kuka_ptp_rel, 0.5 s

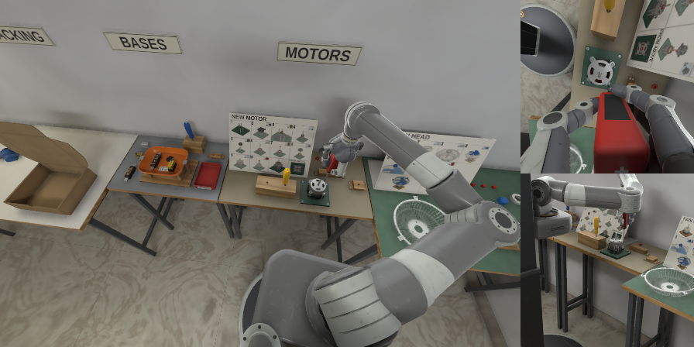R joints 56 93 98 111 129 -118 -103, 576 4 206, 3 3 -100, 95 29 4, 35, tips 0 -23 175, 30 15 175, 0 36 179, -30 17 176. Torso joints 853. Base. Camera 9 175 910, 54 14 -83, 26 -97 0

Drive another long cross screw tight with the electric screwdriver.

PTP_REL {A1 3.27, A2 -4.89, A3 1.52, A4 5.06, A5 4.70, A6 1.20, A7 7.27}
GRIP(20.2)
